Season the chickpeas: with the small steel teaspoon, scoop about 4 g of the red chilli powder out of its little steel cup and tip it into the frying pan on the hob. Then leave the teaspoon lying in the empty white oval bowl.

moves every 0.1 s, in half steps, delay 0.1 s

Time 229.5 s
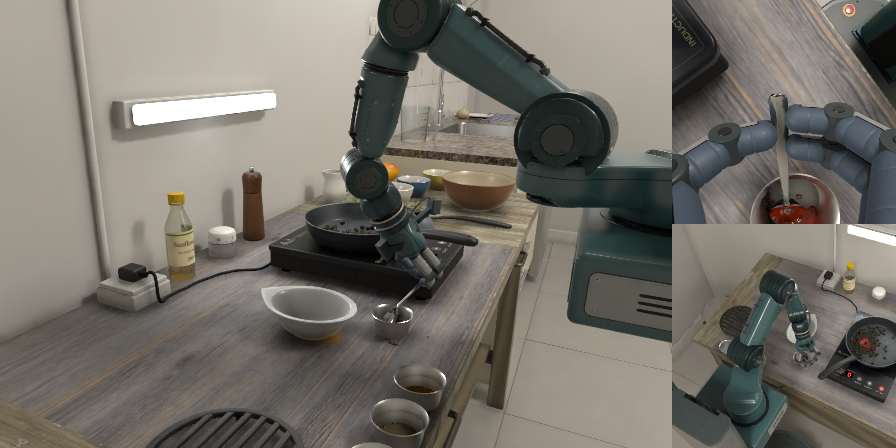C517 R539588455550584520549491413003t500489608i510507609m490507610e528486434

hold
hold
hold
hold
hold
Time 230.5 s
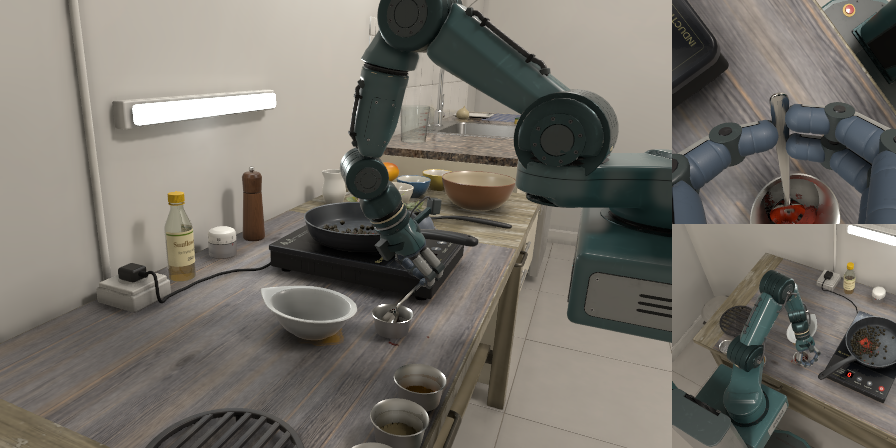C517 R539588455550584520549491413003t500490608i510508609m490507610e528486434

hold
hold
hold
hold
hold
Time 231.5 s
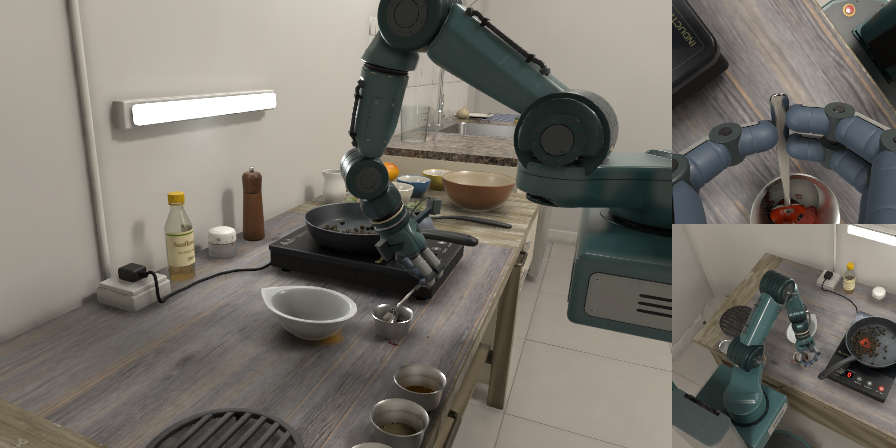C517 R539588455550584520549491413003t500490608i510508609m490507610e528486434

hold
hold
hold
hold
hold
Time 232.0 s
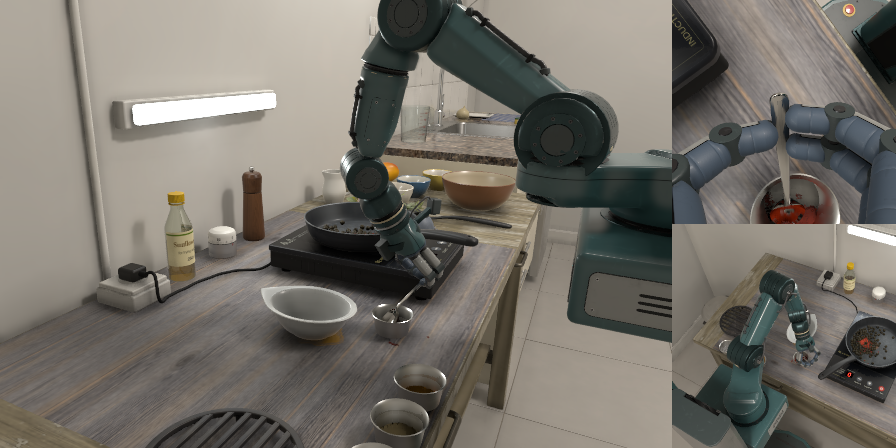C517 R539588455550584520549491413003t500490608i510508609m490507610e528486434

hold
hold
hold
hold
hold
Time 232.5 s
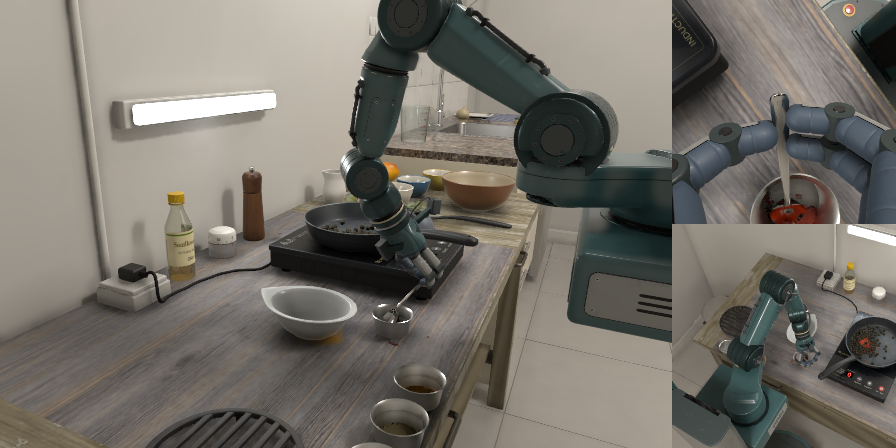C517 R539588455550584520549491413003t500490608i510508609m490507610e528486434

hold
hold
hold
R498500506502488501500
R495502509504476501500
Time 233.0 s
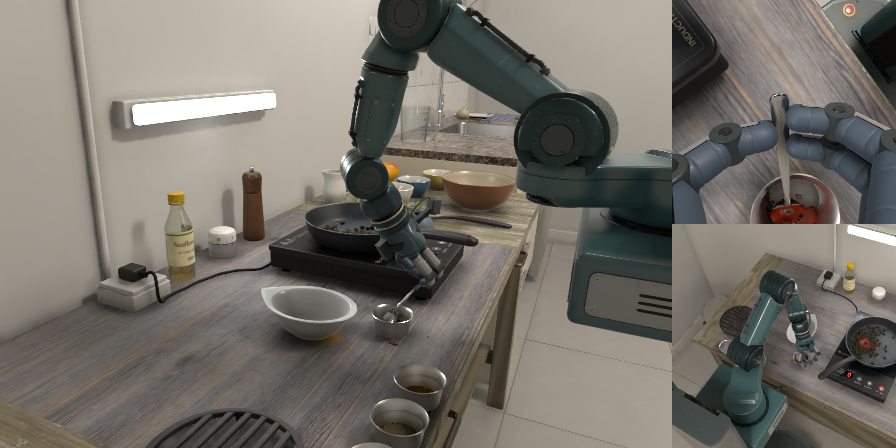C517 R539588455550584520550491414003t500490608i510508609m490507610e528486434

R491500510504470501500
R491500510501470503500i500496497m500497499
R498502508499480504500
R506504502496496505500t500506496i500494496m500496498
R514506494494514506500
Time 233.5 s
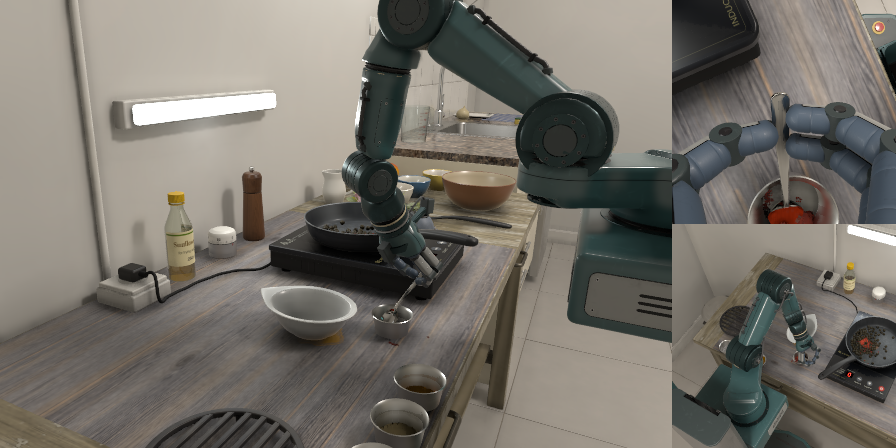C517 R537589458542585531567494426003t500490608i510508609m490507610e528485431

R523508488491526510500
R526510485488532511500
R524510482488534513500
R523510480489534515500
R521508479489534515500
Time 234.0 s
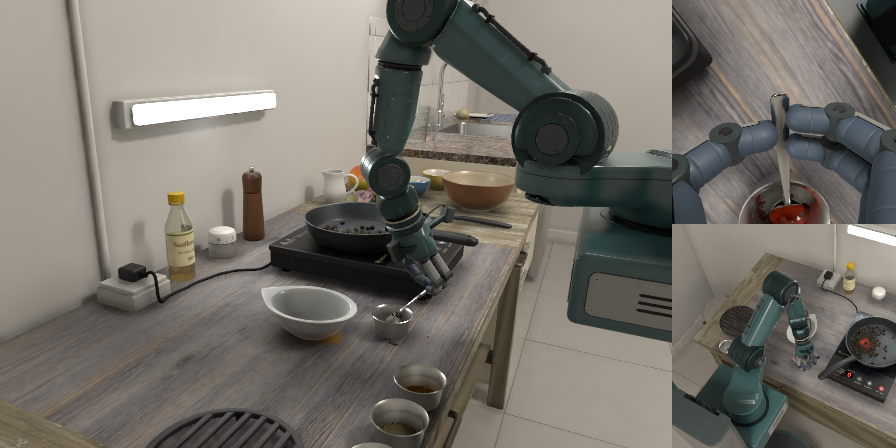C517 R542591454539591513548492413003t500490608i510508609m490507610e531484437

R519506481491532516500
R516504482491532516500
R515502479493530515500
R513500479495528515500
R511494478495526515500e527488502
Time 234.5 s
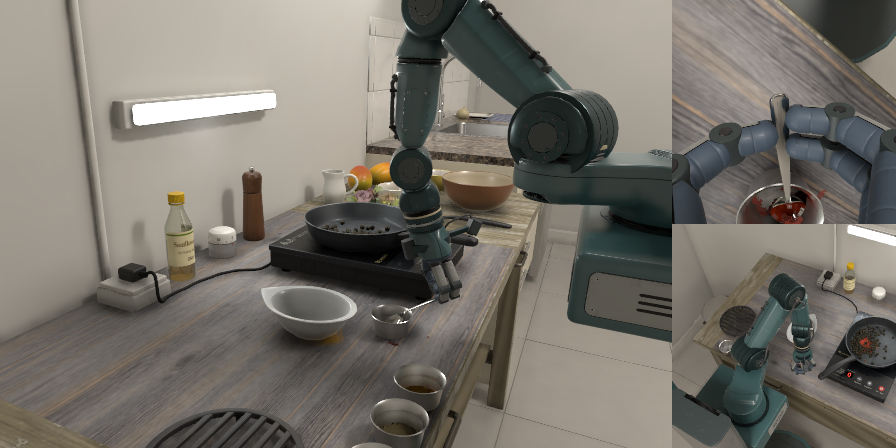C517 R546593448527596497522491403003t500490608i510508609m490507610e537482443

R510488482496524513500e528484496
R510482482499524510500e526480489
R509478484500522508500e522480490
R507486490499514504500e513486493
R505494497e506494495
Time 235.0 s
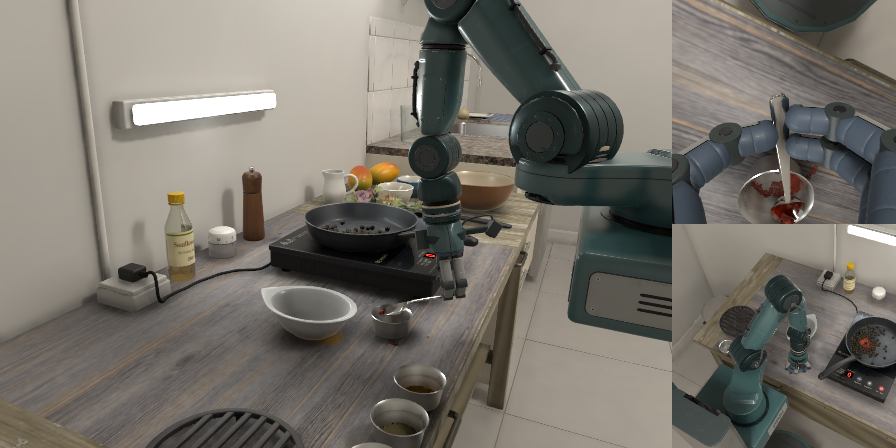C517 R547589443516598491502490400003t500490608i510508609m490507610e544477441

hold
hold
hold
hold
R502498501499500502500
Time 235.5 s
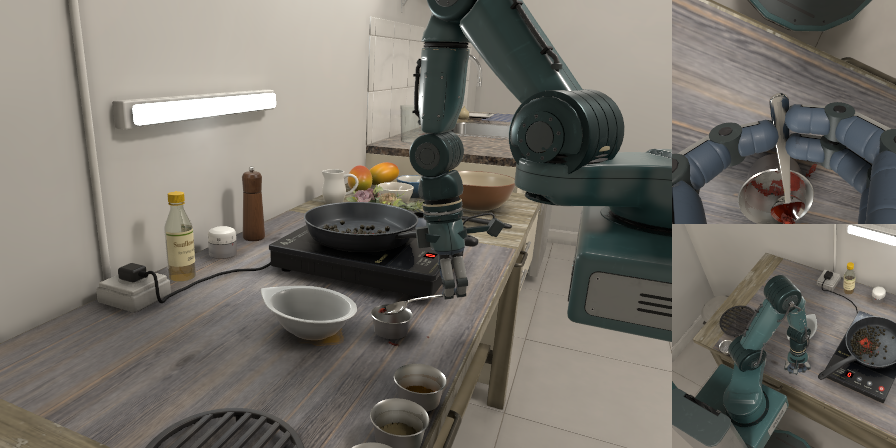C517 R547589442516598490501490401003t500490608i510508609m490507610e545476441

R504486499496506507500i500495497m500495497
R505470497492514512500t500505496e535474494
R504458501494520513500e546466472
R501450503496522511500e547464456
R499444510500526508500e543466450
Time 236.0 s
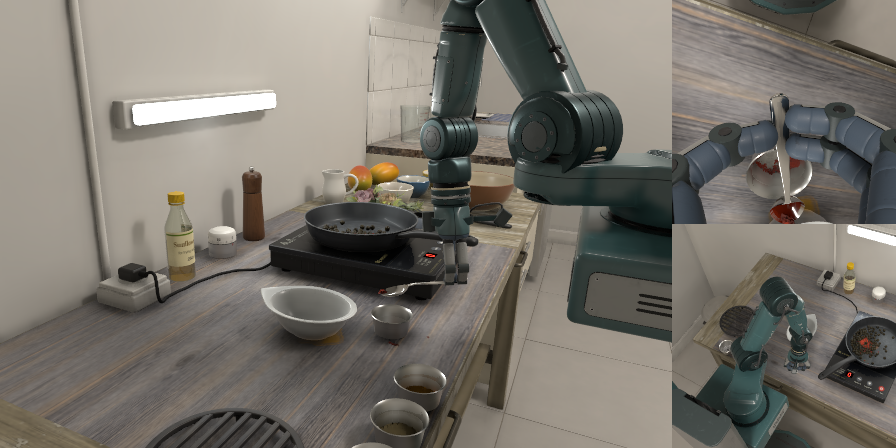C517 R548583442508599486493486401003t500490608i510508609m490507610e551472438

R496444520500528506500e537476449
R492448533500532506500e529482459
R490452545501534504500e519490479
R488460559501534503500t500505497m500496497e510496501
R485470569499532502500
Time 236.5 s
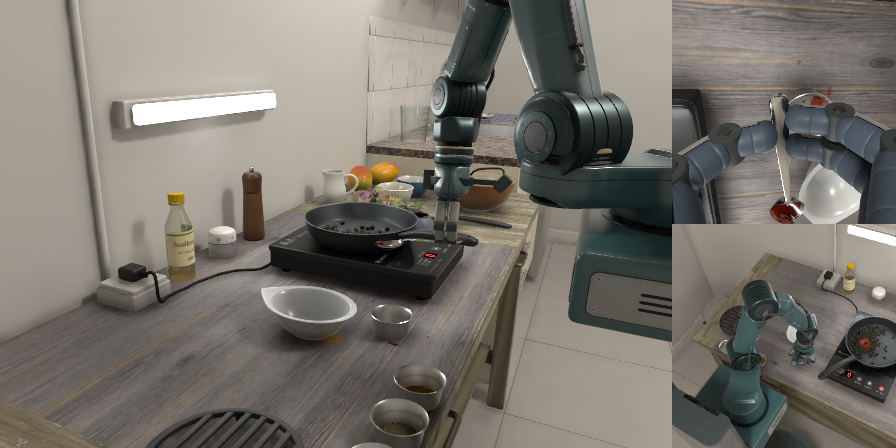C517 R545568450497599486465486408003t500489608i510507609m490507610e560466428

R485482577500526500500
R485490583501522498500
R486494588498518493500
R486494588496514486500
R486492586494508477500
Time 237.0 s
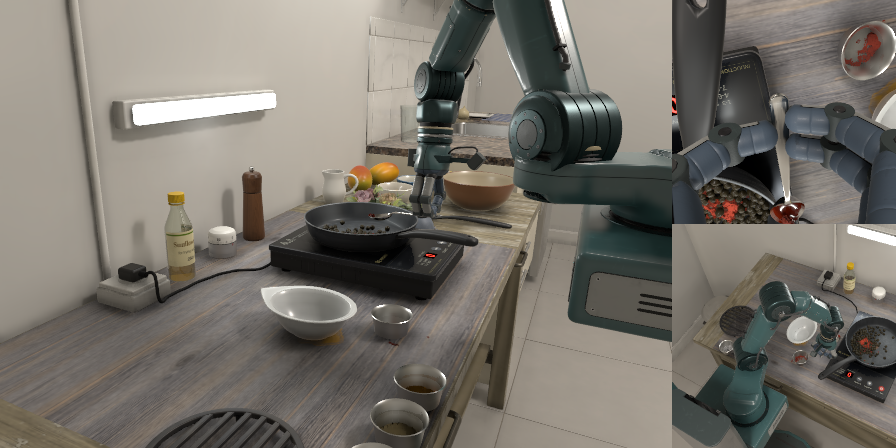C517 R540564471498599485445486418003t500489608i510507609m490507610e558469439

R487488582492502472500
R490484568491496468500
R490482553494494467500
R487482542496490465500
R487482536498488466500
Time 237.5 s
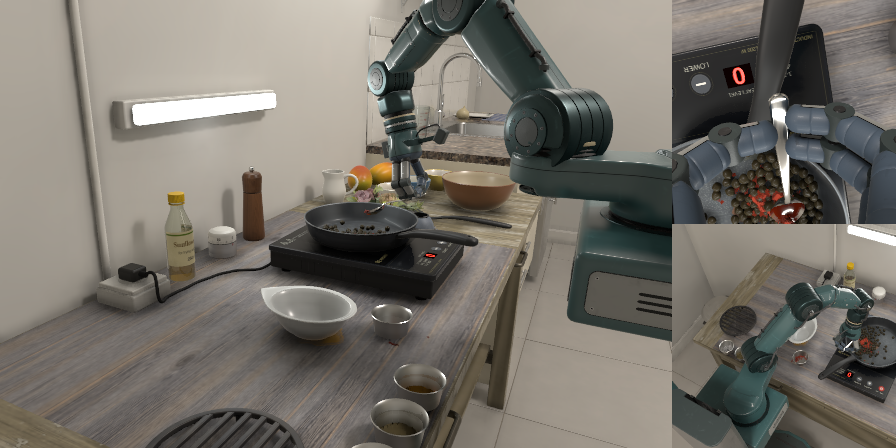C517 R537561489526594478443496418003t500489608i510507609m490507610e550479456

R487484529500488465500
R489486524504486466500
R490490520506480468500
R490490518507478471500
R491492516508478473500
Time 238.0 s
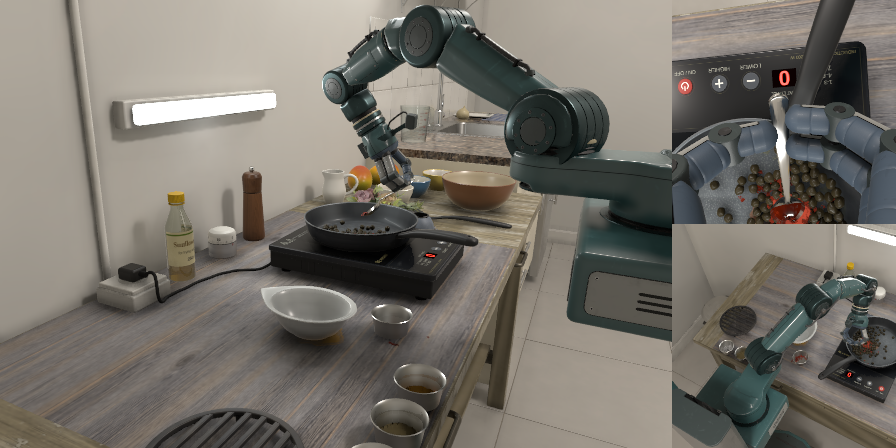C517 R534557496556582486457514411003t500489608i510507608m490507610e539491463

R491492514508476473500
R492494512508474473500
R492494512510472476500
R493494510509472478500
R493494508509472478500
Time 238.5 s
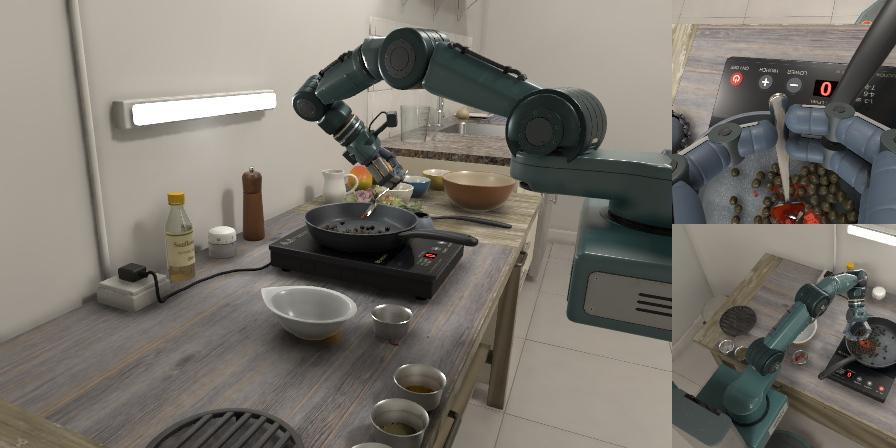C517 R532555501575566507484529406003t500489608i510507608m490507610e531499461

R494494506509472478500
R494494506509470478500
R494496505508468480500
R494496505508468481500
R496496505510470482500
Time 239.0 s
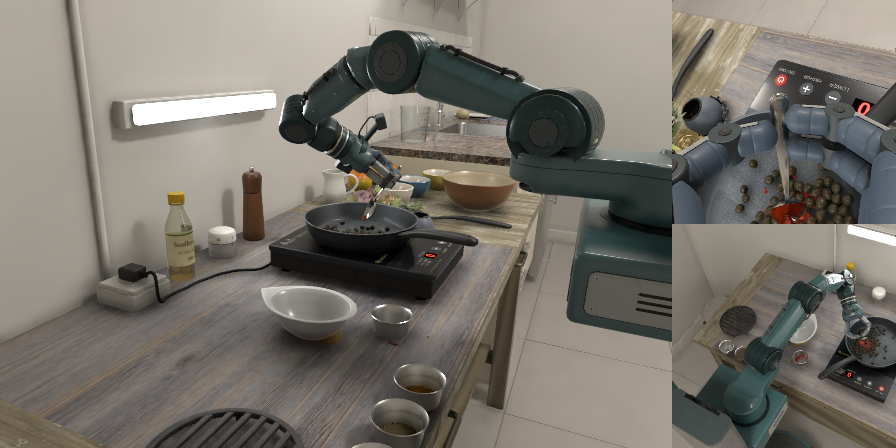C517 R529553503581548533516536408003t500489608i510507608m490507610e526500455

R496496505509468484500
R496496505509468484500
R498496506509470486500
R501498504505480491500
hold
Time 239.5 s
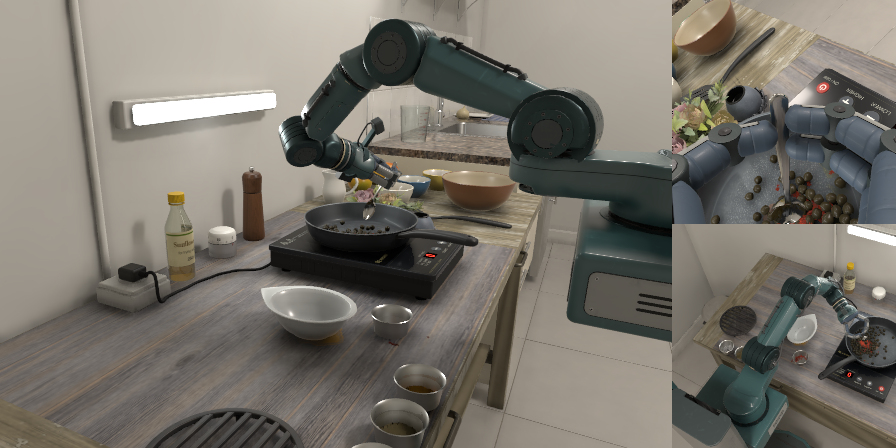C517 R528552505574533558546538420003t500489608i510507608m490507610e524497449

hold
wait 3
R504500499
hold
R504498499
hold
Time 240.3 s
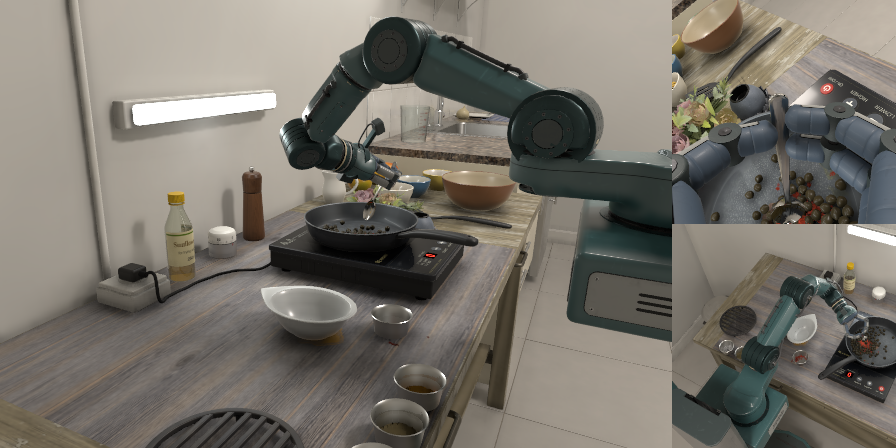C517 R528552505573533559547538421003t500489608i510507608m490507610e524497448

hold
R503494490498514508500
R501488482493528515500
R501486477490532518500
R501488475490532520500
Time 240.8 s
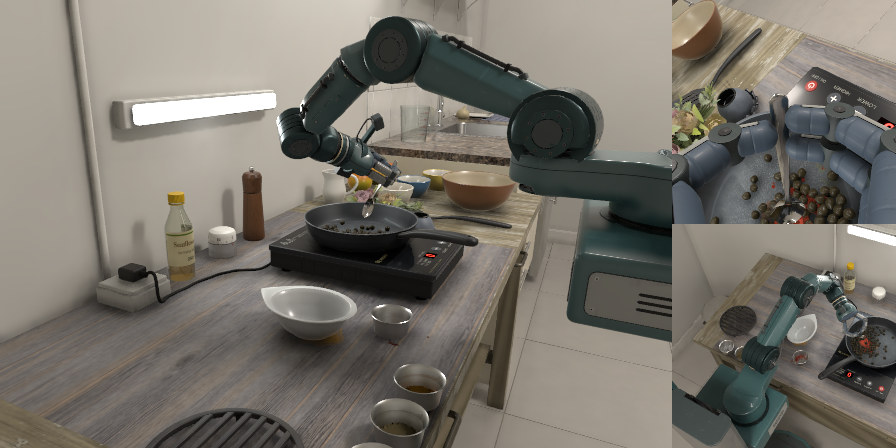C517 R528551502578539549534539414003t500489608i510507608m490507610e525496449

R502488473492532520500
R501490471492532520500
R497496468490530520500
R495500463490530520500
R493504456489530522500
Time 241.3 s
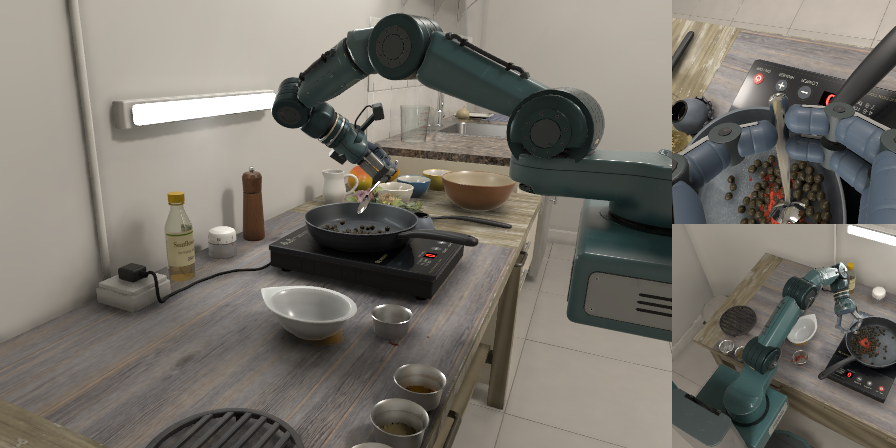C517 R527549493579557522502534406003t500489608i510507608m490507610e526495451

R491506449489528524500i500496498m500495496
R487508441489528524500
R482508436488528526500
R480510429488526526500
R477512426489524528500
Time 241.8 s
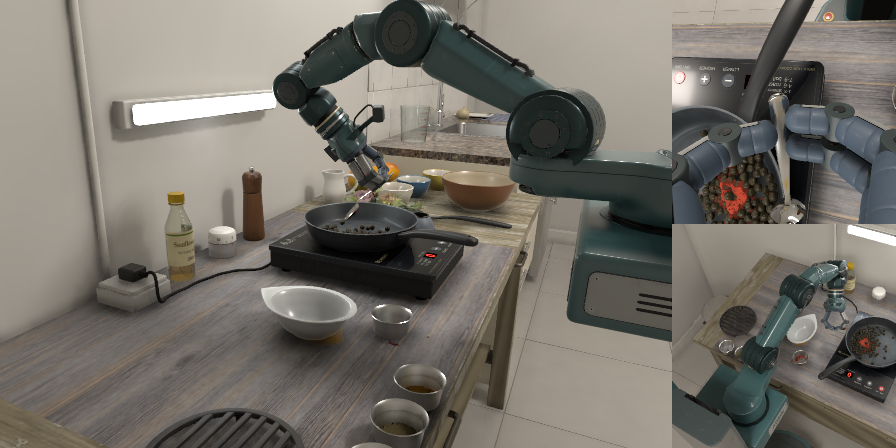C517 R522552477567574496471521407003t500489608i510507608m490507610e529491449

R476512421489522528500e511470464
R475516419489522530500e512472460
R475526417491522531500
R475538419490520532500
R474550421491516531500
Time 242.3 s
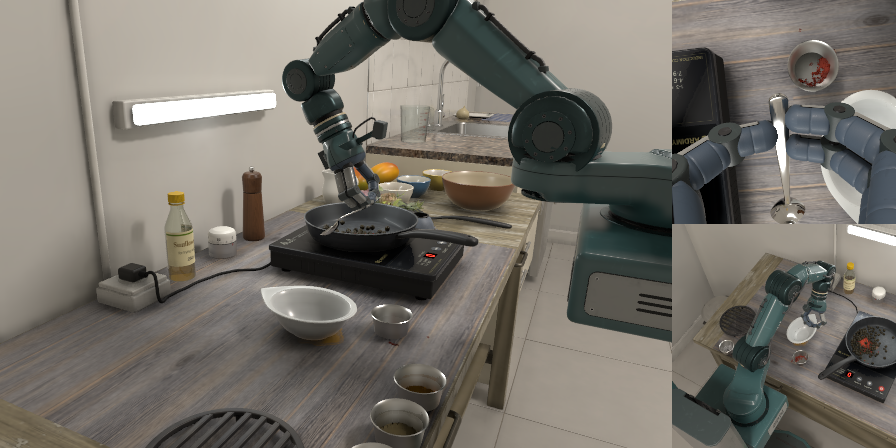C517 R514558455543588478450502414003t500489608i510507608m490507610e532483439

R475560423493514529500
R479568433499510525500
R482572444500506519500
R488570459502502513500
R492564472503500509500
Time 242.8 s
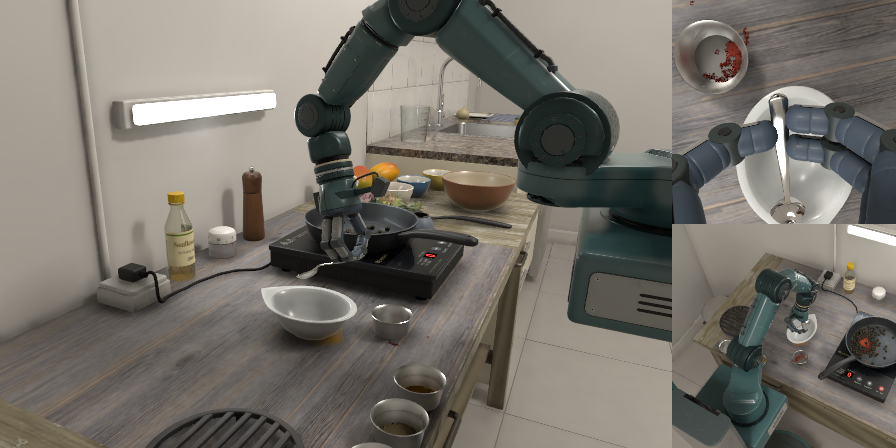C517 R507573438522593472443488419003t500489608i510507608m490507610e531481432

R495554482
R497544489501500503500
R499526496
hold
hold
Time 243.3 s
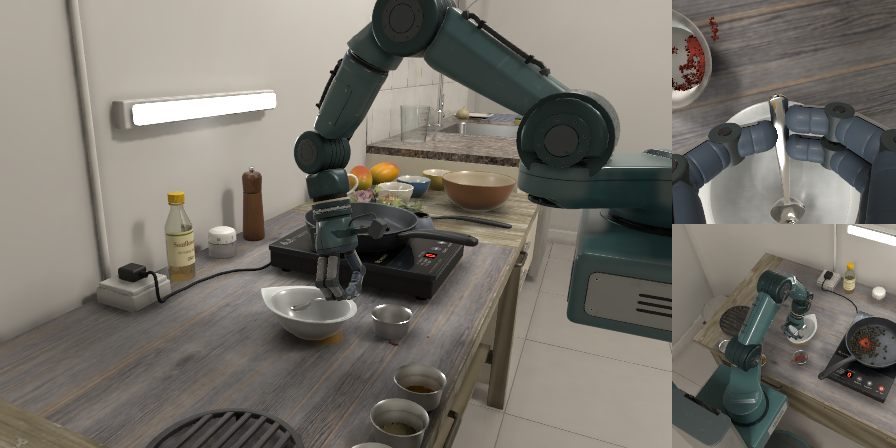C517 R505587433518595473443488418003t500489608i510507608m490507610e526488431

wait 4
R502498501
hold
hold
R502508501
R502518501
R502522501
R501520503
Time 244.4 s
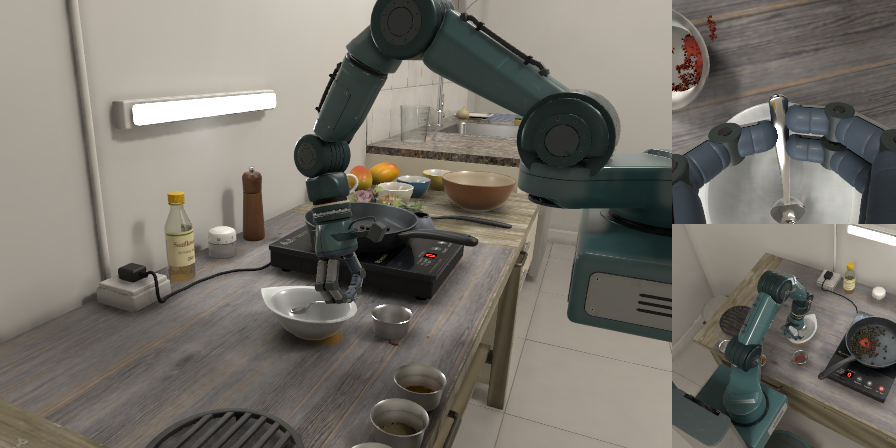C517 R505588433518595473443488418003t500489608i510507608m490507610e526489431

R504516501
R504512501
hold
R502502501
hold
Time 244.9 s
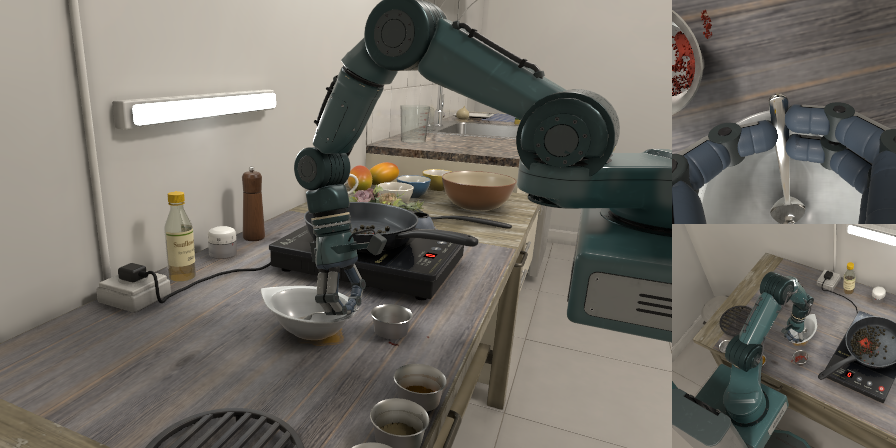C517 R505593433518595473443488418003t500489608i510507608m490507610e524492432

hold
Rt500504498i500497499m500496498
Rt500501499i500499499m500499499
Rt500499500i500501500m500501500
Rt500498500i500502500m500502500
Rt500496500i500504500m500504500
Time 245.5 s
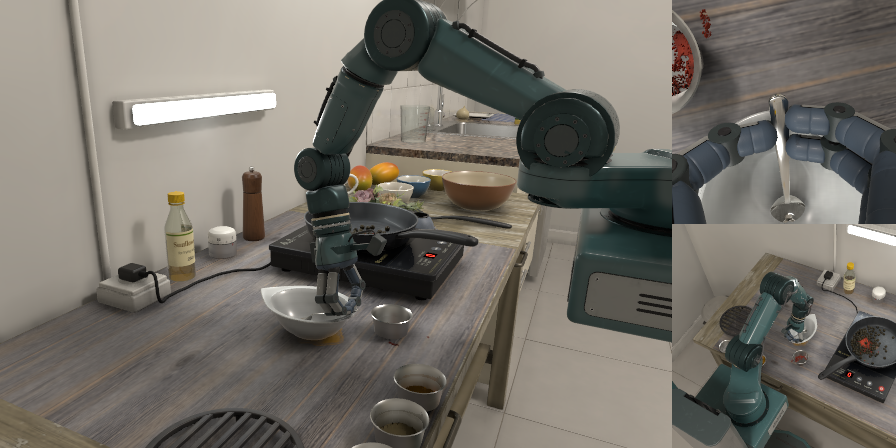C517 R505593433518595473444488418004t500489608i510508608m490507610e524492432

Rt500494500i500506500m500508500
Rt500496500i500506501
hold
hold
Ri500501500
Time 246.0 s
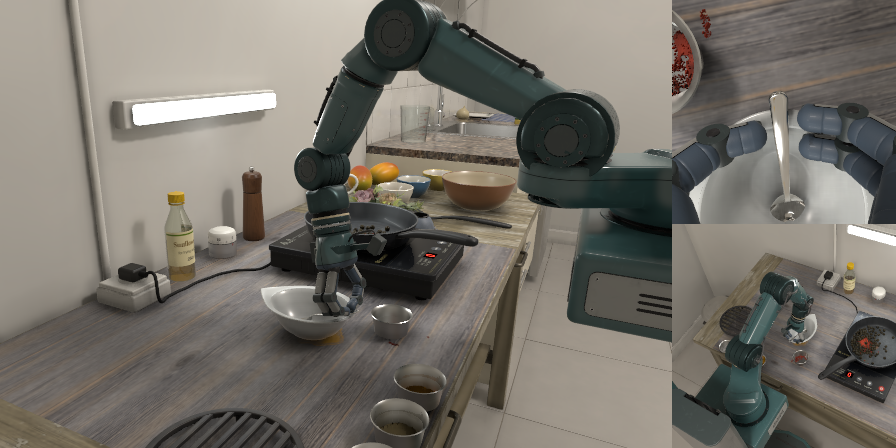C517 R505593433518595473444488418016t500484608i510514609m490515610e524492432

R502498501
R502490501
R502482501
R504472501
R504460501t500497500i500504500m500504499
R502442501t500492500i500509500m500508499
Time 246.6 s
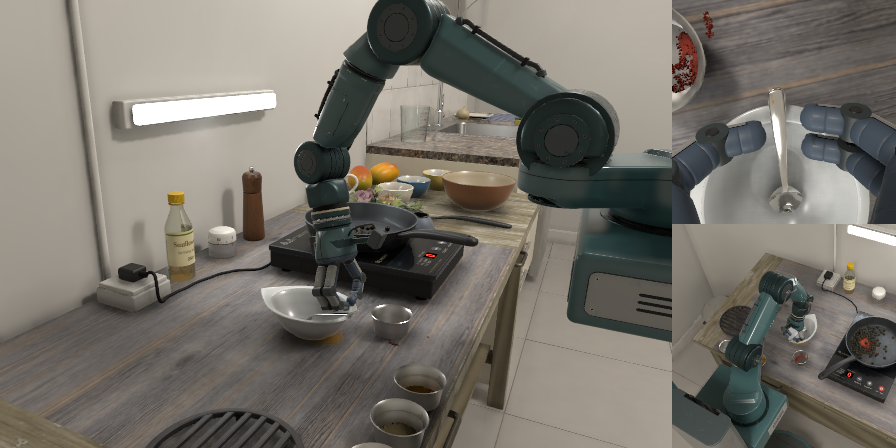C517 R505590433517595473444488418017t500483608i510515609m490515610e525489432

R502426501
R502414501m500505500
R502410501
R502420501
R504438501
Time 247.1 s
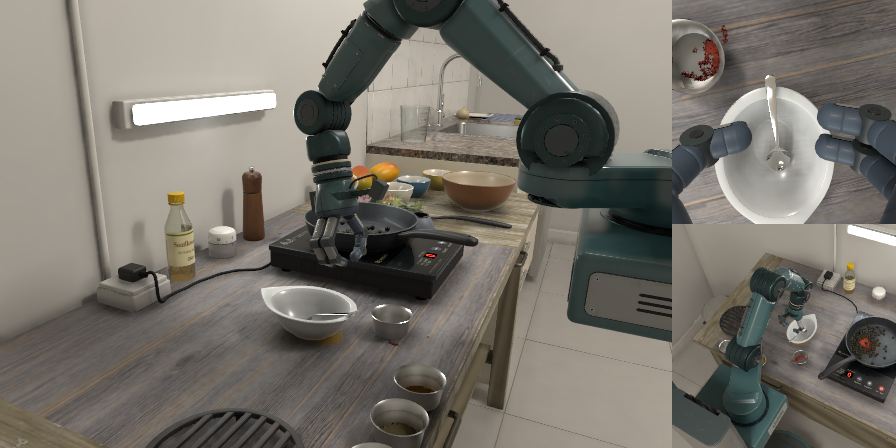C517 R505570433517595474443488418033t500476608i510523609m490523609e533478427

R503464503
hold
R502498501
hold
hold
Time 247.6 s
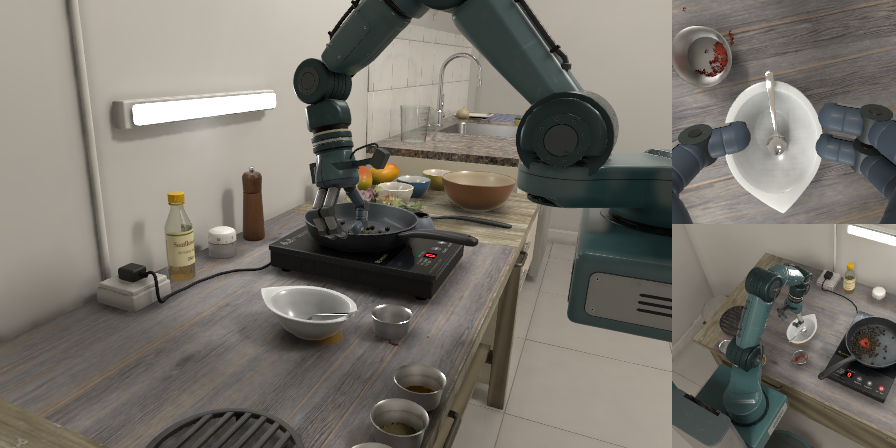C517 R505562434517595473444488418034t500475608i510524609m490523609e536474426

hold
hold
hold
hold
hold
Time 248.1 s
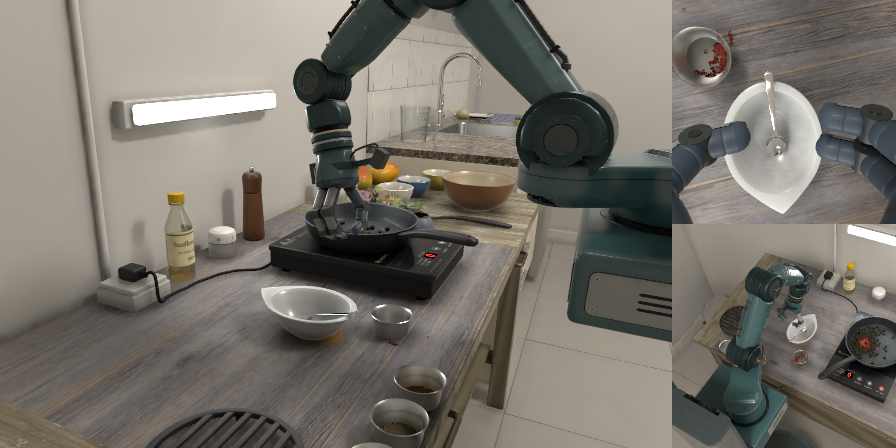C517 R505562433518595473444488418034t500475608i510524609m490523609e536474426

hold
hold
hold
hold
hold
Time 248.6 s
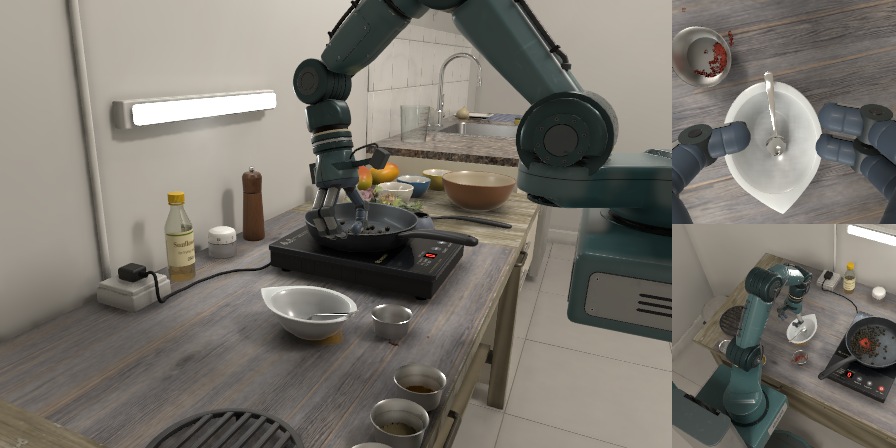C517 R505562433518595473444488418034t500475608i510524609m490523609e536474426

done
